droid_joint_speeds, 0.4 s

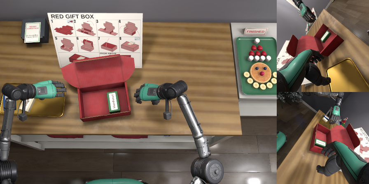R joints 71 49 -45 85 98 -87 -48, 543 -216 1001, 1 0 -100, 21 98 0, 44, tips 15 18 124, 21 77 125, 4 76 125, -12 77 121, -27 79 109. L joints 59 34 -25 81 75 -89 -64, 598 207 971, 25 3 -97, -12 99 0, 69, tips 15 -5 124, 21 -89 126, 4 -89 125, -13 -89 121, -27 -91 109. Torso joints 242. Base. Camera 209 -161 2164, 31 -1 -95, -3 -100 0

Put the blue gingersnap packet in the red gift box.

[0.00, 0.00, 0.00, 0.00, 0.00, 0.00, 0.00, 0.54, 0.000, 0.000, 0.000, 0.000, 0.000, 0.000, 0.000, 0.000, 0.000, 0.000, 0.000, 0.000, 0.000, 0.000, 0.000, 0.02, 0.26, 0.18, -0.44, 0.16, -0.14, -0.55, 0.28, 0.000, 0.000, 0.000, 0.000, 0.000, 0.000, 0.000, 0.000, 0.000, 0.000, 0.000, 0.000, 0.000, 0.000, 0.000, 0.000, 0.000, 0.000, 0.000]
